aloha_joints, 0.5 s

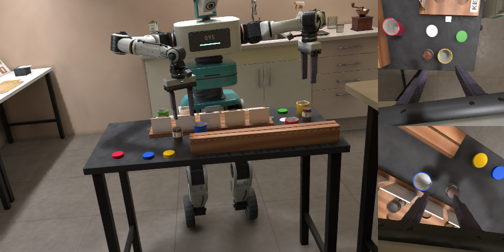R joints 104 37 -106 96 100 -81 40, 485 -177 115, 0 1 -100, 28 -96 -1, 63. L joints 117 76 -106 107 99 -98 -54, 401 400 184, 0 0 -100, -100 -9 0, 74. Torso joints 357. Base. Camera 1979 -220 642, -93 4 -36, 8 99 -10
[2.041, 1.322, -1.851, 1.874, 1.730, -1.707, -0.935, 0.58, 1.807, 0.652, -1.854, 1.668, 1.751, -1.412, 0.694, 0.49, 0.357, 0.000, 0.000, 0.000]

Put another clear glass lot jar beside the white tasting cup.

[2.042, 1.321, -1.851, 1.874, 1.730, -1.709, -0.934, 0.58, 1.780, 0.698, -1.903, 1.617, 1.725, -1.366, 0.598, 0.49, 0.356, 0.000, 0.000, 0.000]
